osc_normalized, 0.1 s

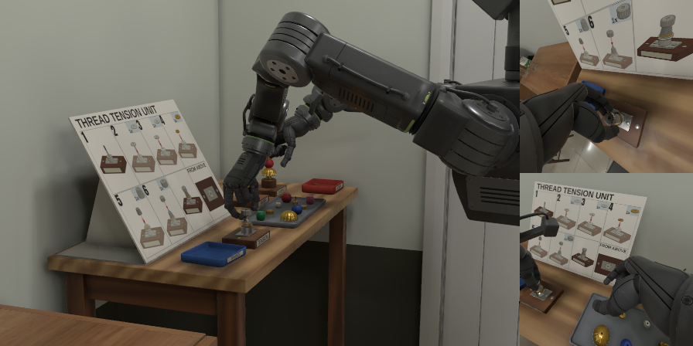R 588 -39 137, -12 54 -84, 98 21 0, 20, tips 13 17 104, 12 62 105, 5 37 62, -8 34 56, -18 33 50. L 545 135 68, -10 -25 -96, -35 -90 26, 25, tips 13 -20 104, 20 -58 106, 5 -58 106, -9 -34 55, -18 -33 49. Base. Camera -281 1354 409, 54 -83 -18, -84 -54 0

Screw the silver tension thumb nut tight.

[0.000, 0.000, 0.000, 0.000, 0.000, 0.000, 0.52, 0.000, 0.000, 0.000, 0.000, 0.000, 0.000, 0.000, 0.000, 0.000, 0.000, 0.000, 0.000, 0.000, 0.000, 0.000, 0.000, 0.000, 0.000, 0.000, 0.000, 0.000, 0.37, 0.000, 0.000, 0.000, 0.000, 0.000, 0.000, 0.000, 0.000, 0.000, 0.000, 0.000, 0.000, 0.000, 0.000, 0.000, 0.000, 0.000, 0.000]
